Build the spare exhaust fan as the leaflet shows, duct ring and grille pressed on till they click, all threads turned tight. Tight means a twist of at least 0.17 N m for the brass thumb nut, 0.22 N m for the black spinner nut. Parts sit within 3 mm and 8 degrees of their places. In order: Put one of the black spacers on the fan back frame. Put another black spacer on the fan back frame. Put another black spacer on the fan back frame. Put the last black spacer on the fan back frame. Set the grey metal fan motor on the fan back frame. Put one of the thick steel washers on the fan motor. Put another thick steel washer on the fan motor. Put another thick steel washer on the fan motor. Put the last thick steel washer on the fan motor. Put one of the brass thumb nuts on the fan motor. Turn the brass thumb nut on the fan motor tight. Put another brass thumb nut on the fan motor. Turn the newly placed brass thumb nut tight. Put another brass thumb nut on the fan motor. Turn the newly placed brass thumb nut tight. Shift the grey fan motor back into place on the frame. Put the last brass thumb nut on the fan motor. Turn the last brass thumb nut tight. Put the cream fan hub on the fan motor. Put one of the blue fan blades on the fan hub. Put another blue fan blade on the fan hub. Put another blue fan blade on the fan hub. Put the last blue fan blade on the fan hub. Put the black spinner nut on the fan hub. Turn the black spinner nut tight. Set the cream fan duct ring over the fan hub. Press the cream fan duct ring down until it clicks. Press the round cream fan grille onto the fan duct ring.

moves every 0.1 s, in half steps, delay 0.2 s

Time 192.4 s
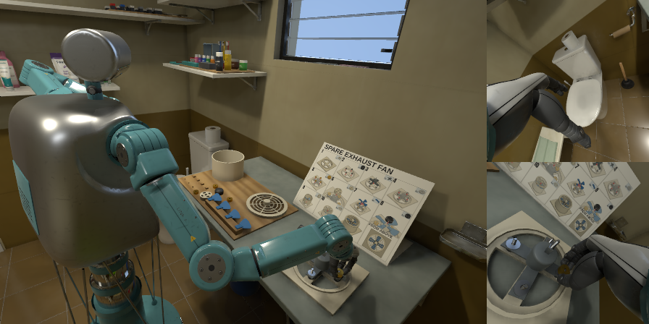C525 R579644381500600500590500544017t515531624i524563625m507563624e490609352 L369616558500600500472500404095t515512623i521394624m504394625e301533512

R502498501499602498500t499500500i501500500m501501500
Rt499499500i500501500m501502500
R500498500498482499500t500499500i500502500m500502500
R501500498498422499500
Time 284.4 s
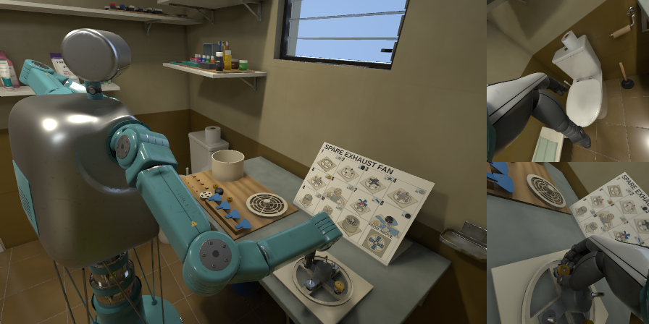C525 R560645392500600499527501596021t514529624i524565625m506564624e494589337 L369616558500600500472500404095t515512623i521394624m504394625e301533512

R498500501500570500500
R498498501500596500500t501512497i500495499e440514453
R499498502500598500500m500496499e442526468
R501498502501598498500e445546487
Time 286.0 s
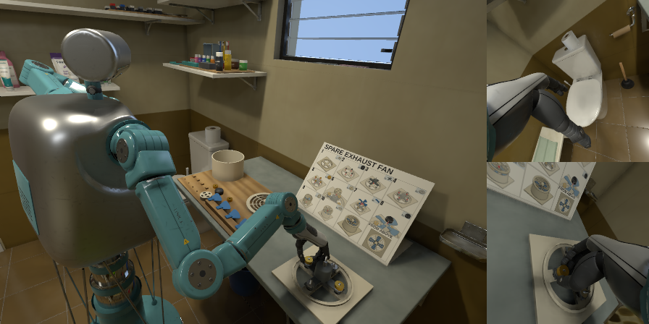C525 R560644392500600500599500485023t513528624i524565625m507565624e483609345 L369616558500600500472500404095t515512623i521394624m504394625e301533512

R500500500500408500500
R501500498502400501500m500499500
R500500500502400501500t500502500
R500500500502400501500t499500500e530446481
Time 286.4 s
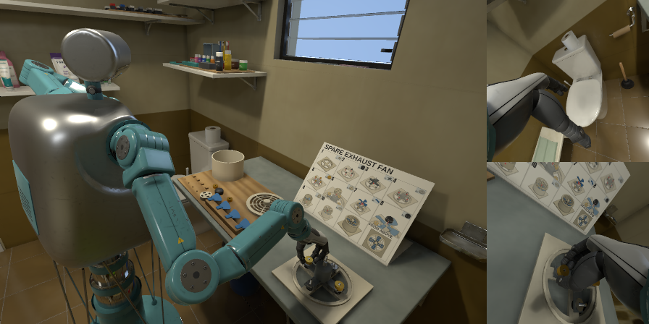C525 R560644392500600499594500533023t514528624i524565625m507566624e482603338 L369616558500600500472500404095t515512623i521394624m504394625e301533512

R500498500502400501500
R502498501502400501500
R502500501502400501500t501501501m500500501
R500500500500400500500t502504499i500499500m499499500
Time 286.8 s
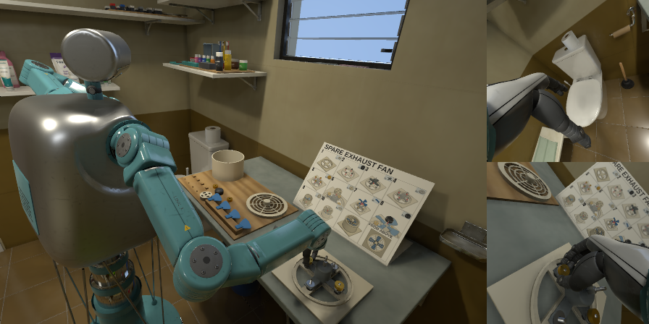C525 R560644392500600499549501587022t514528624i524565625m507565624e488591333 L369616558500600500472500404095t515512623i521394624m504394625e301533512

R500498500501438498500t502509498i499496499m499497499
R502498501501512498500t502513497i499494499m499494498
R500500500500572500500t500512497
R498498499500596500500
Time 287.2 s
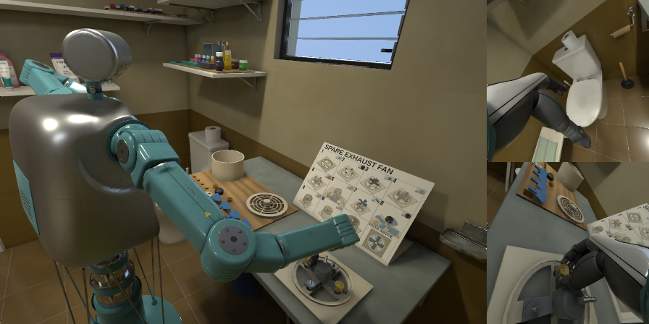C525 R560644392500600500499500600019t516530624i524564625m506564624e499587341 L370616558500600500472500404095t515512623i521394624m504394625e301533512

R499500502500600500500t501511497i499494498e440532469
R502500501502600501500e445548489
R502498501502600499500m500495499
R502498501501600498500
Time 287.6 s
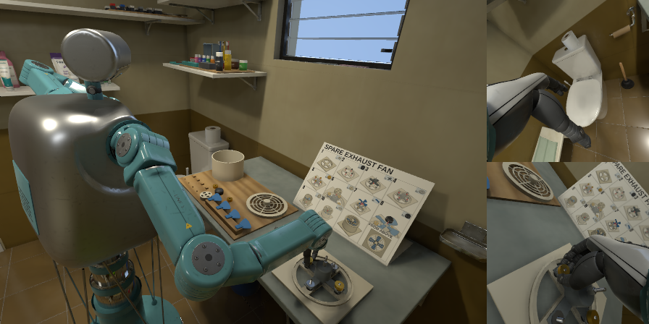C525 R560645392499600499561501579017t514531624i524563625m506563624e489590333 L369617558500600500472500404095t515512623i521394624m504394625e301533512

R502500501500602500500t502508498i499496499m500497499
R502500501500602500500t500502500i500499500m500500499
R502498501501578498500t500499500i500501500m500501500
R502500499498506499500t500499500i500502500m500502500
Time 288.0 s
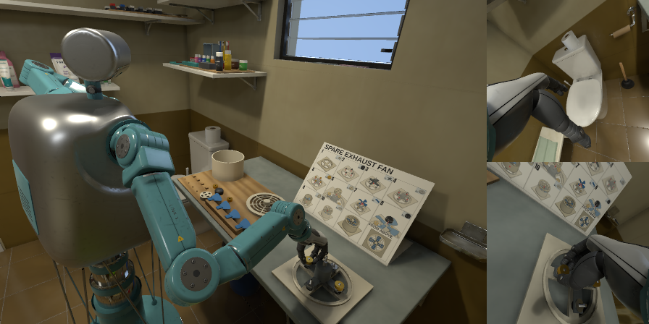C525 R560644392499600500598501518017t514531624i524563625m506562624e483601336 L369616558500600500472500404095t515512623i521394624m504394625e301533512

R501502498498436501500t501499500i500503500m500503500
R501502498499404502500i500502500m500502500
R500500500500398500500t500500499e511442459
R500500500500400500500
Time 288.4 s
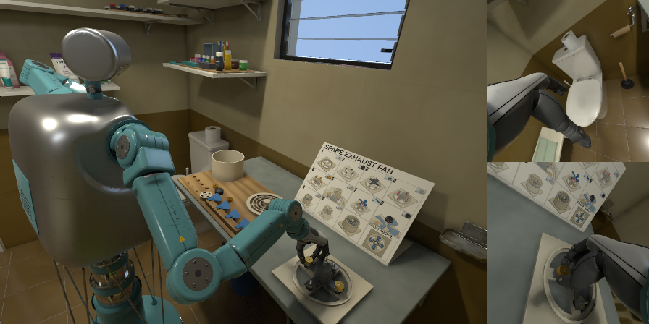C525 R560644392500600499597500526022t515528624i524565625m506565624e483602338 L369616558500600500472500404095t515512623i521394624m504394625e301533512

R502500501502402501500
R502498499502402501500t500499500
R502498501502402501500t501501501i500499501m501499501
R502498501502404501500t501503501i500497501m501497501
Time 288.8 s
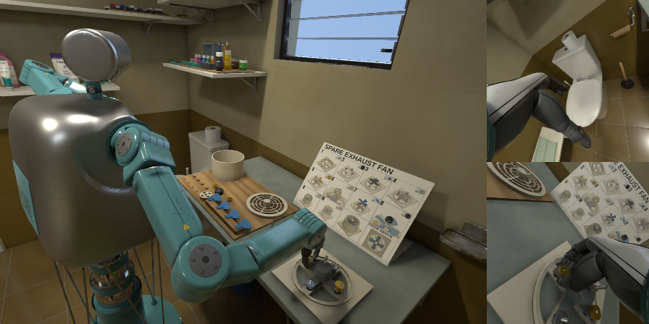C525 R560645392500600499556501583022t515528624i524566625m506565624e488590332 L369616558500600500472500404095t515512623i521394624m504394625e301533512

R502498501502410501500t501500500i499500500m500501500
R500498500500466500500t500504499i499499499m500500499
R500500500500538500500t500508498i499497499m500498499e474502474
R497502497498582499500t501513496i500495498m500495498
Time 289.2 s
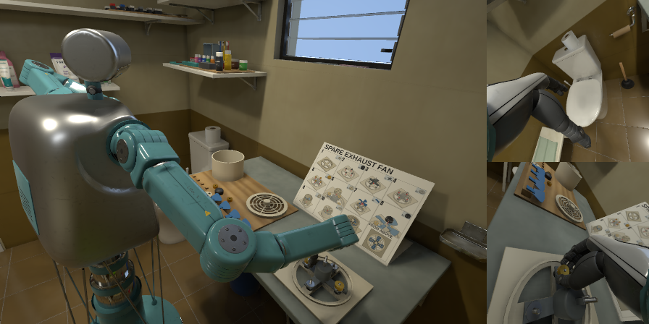C525 R560644393500600500496500600021t516528624i524565626m506564625e499586341 L369616558500600500472500404095t515512623i521394624m504394625e301533512

R499500498500596500500t502511497e442514455
R499500502500598500500t503511497i499493498m500495498e438546477
R499498502501602498500t503510498m500495499e440572500
R500498500501604498500
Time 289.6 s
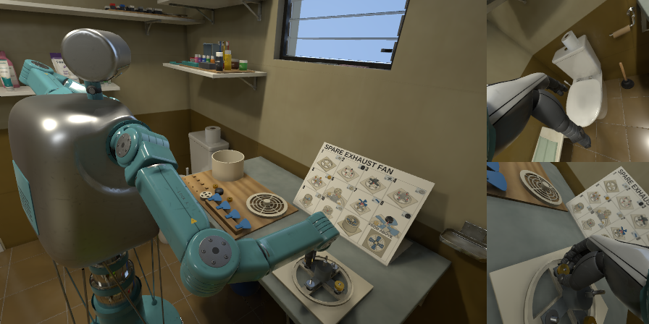C525 R560645392499600499550501587017t514532623i524564625m506563624e492587334 L369616558500600500472500404095t515512623i521394624m504394625e301533512

R502498501501604498500t504510497e471564532
R502498501501604498500t502505498i500497499m500498499
R502498501501604498500t499500500i500500499m500500499
R502498501501560498500t499499500i500501500m500502500
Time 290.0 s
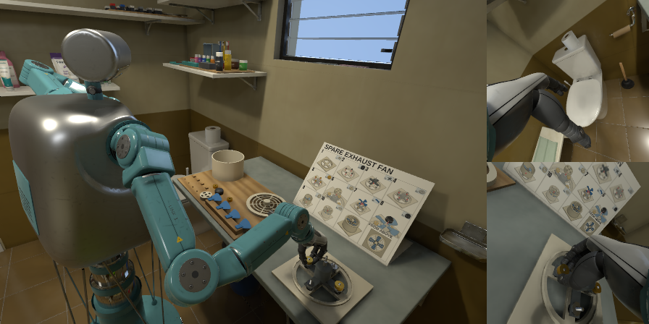C525 R560645392499600500595501531017t514531624i524563625m507562624e482601336 L369616558500600500472500404095t515512623i521394624m504394625e301533512

R501498502501482498500t500499500i500502500m500502500
R500500500498422499500m500502500
R501500498500400500500i500501500
R502500501501400498500
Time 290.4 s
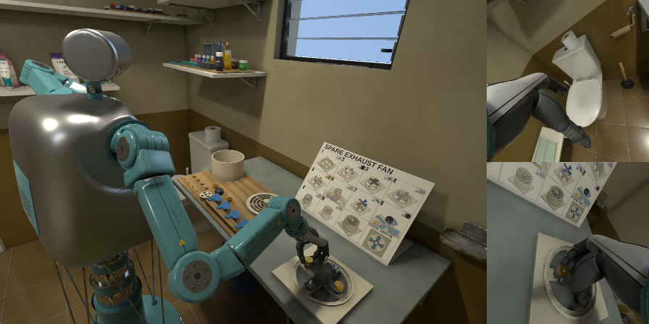C525 R560645392499600500599501514021t513529624i524565625m507564624e482607342 L369617558500600500472500404095t515512623i521394624m504394625e301533512

R502498501502402499500i500499500
R502498501502402501500e540456498
R502498501502400501500
R502498501502398501500t502502501i500497501m500498502
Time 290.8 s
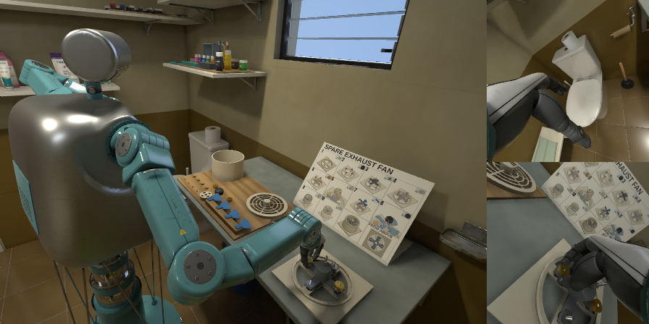C525 R560645392500600499566501576021t513529624i524565625m507565624e485594333 L369616558500600500472500404095t515512623i521394624m504394625e301533512

R500498500500398500500t502503500i499500500m500501501
R502498501501434498500t502508498i499498499m500498499
R502498501501508498500t501512496i499497498m499496497
R498500501500570500500
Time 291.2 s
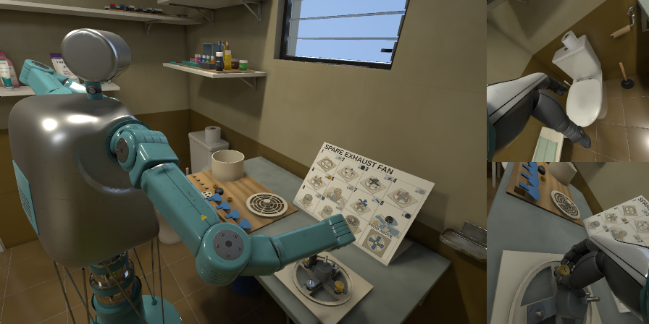C525 R560644392500600500501500600020t516529625i524564625m507565625e497588340 L369616558500600500472500404095t515512623i521394624m504394625e301533512

R498500501500594500500t500511497i500495499m500497499
R499498502500598500500e443522466
R499498502502598501500e445546487
R499498502502600499500m500496499
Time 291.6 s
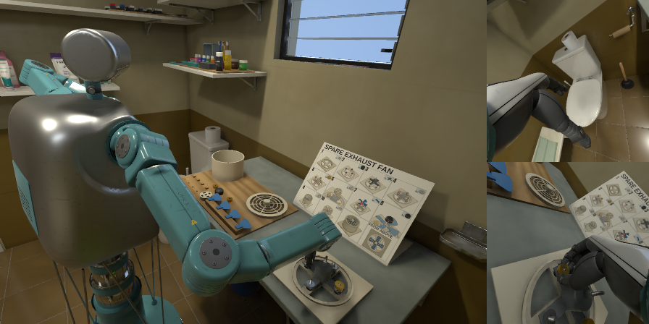C525 R560645392500600499545501589017t514531623i524564624m506563624e492589335 L369616558500600500472500404095t515512623i521394624m504394625e301533512

R501498502501602498500t503511497e468558520
R501500502501602498500t502508498i499497499m500497499
R502498501501604498500t501502500i500499500m500499500
R502498501499596498500t500499500i500501500m500501500
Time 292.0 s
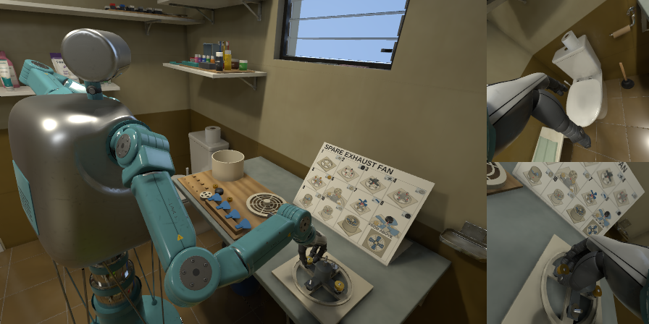C525 R560645392499600500592501538017t514531624i524563625m507563624e483598335 L369616558500600500472500404095t515512623i521394624m504394625e301533512

R502498501499560498500t500499500i500502500m500502500
hold
Ri500501500
R502498501i500499500
